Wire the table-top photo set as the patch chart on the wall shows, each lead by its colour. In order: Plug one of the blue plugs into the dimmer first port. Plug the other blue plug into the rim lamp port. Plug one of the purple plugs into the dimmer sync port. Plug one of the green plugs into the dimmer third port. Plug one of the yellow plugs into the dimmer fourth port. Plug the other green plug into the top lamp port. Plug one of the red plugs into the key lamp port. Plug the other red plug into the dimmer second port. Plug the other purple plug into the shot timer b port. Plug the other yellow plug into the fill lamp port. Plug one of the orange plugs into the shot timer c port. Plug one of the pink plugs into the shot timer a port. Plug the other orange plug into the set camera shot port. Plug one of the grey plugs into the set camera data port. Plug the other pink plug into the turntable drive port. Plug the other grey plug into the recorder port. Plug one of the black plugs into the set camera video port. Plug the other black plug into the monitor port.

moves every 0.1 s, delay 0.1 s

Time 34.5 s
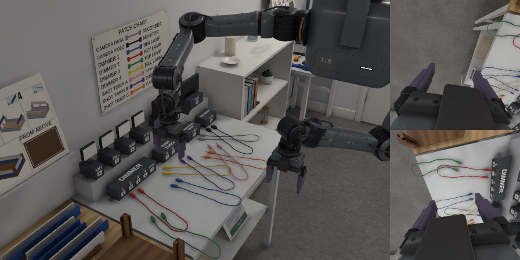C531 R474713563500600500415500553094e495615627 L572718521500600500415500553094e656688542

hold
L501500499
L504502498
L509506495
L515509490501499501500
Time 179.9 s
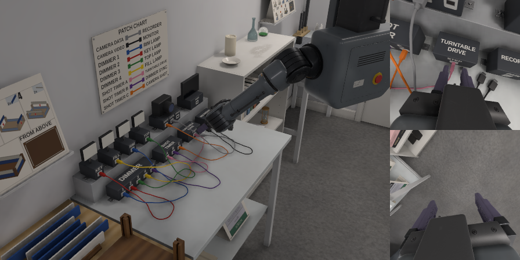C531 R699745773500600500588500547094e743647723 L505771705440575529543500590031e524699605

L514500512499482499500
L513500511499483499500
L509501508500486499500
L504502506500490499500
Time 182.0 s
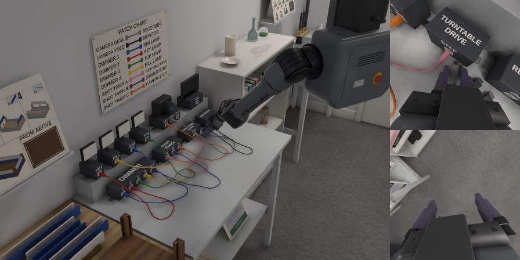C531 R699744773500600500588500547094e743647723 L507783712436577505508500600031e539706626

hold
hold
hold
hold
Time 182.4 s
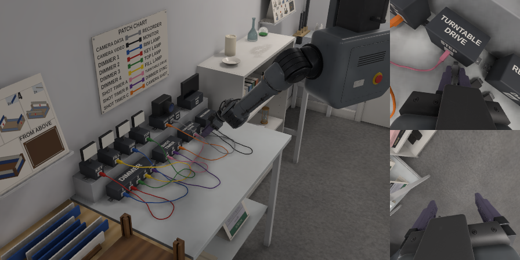C531 R699744773500600500588500547094e743647723 L507783712436577505508500600016e539706626

hold
L501494499
L503483498
L507473501500502500500
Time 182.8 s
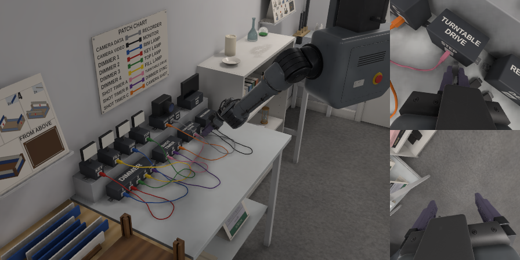C531 R699744773500600500588500547094e743647723 L508781712436577505508500600016e539706625

L513465506500505501500
L519470516500509501500
L524485528500514501500
L527496536500518501500
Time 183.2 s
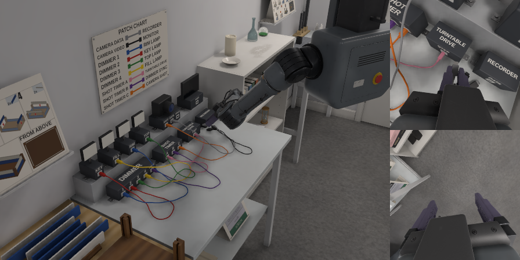C531 R699744773500600500588500547094e743647723 L513769715436576510516500599016e536705622

L528500538500519501500e503492521
L527504536501518501500e504491522
L525510535501517500500
L518518526500513500500
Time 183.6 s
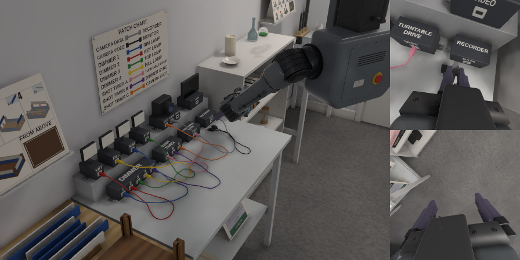C531 R699744773500600500588500547094e743647723 L526769733440575530545500589016e538702631

L508524513500506500500
L498522505
L493512503
L492504503
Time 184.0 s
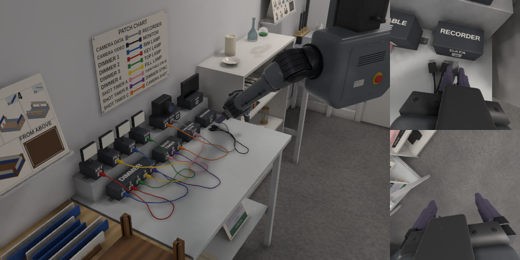C531 R699744773500600500588500547094e743647723 L529778739443575534552501585016e543701638

L496501502
hold
L500500500
hold
